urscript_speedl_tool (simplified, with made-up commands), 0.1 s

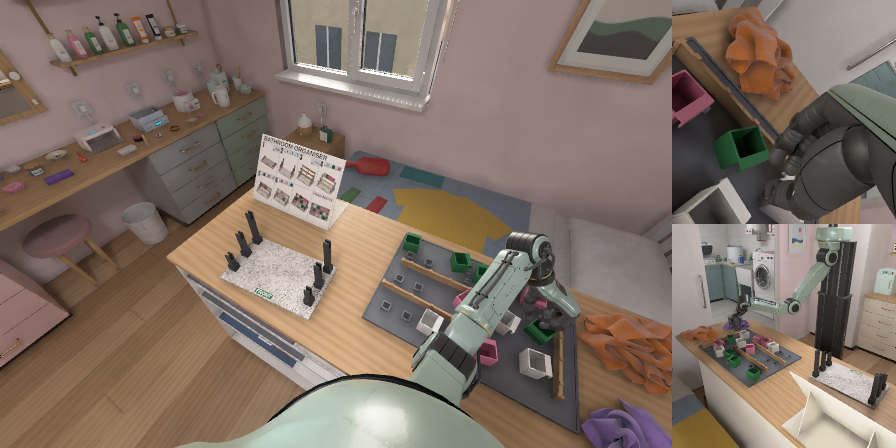R 558 716 314, -5 98 -18, 92 -3 -39, 15, tips 20 39 148, 30 73 150, 8 74 150, -13 48 80. Base. Camera 844, 0 73 69, 100 0 0

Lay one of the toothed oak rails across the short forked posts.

speedl(in_tool([-0.062, 0.211, 0.077, 0.13, -0.04, 0.39]), a=5)
rq_move(221)
set_thumb([0.000, 0.000, 0.000])
set_index([0.000, 0.000, 0.000])
set_middle([0.000, 0.000, 0.000])
set_ring([0.000, 0.000, 0.000])
set_base([0.000, 0.000, 0.00])
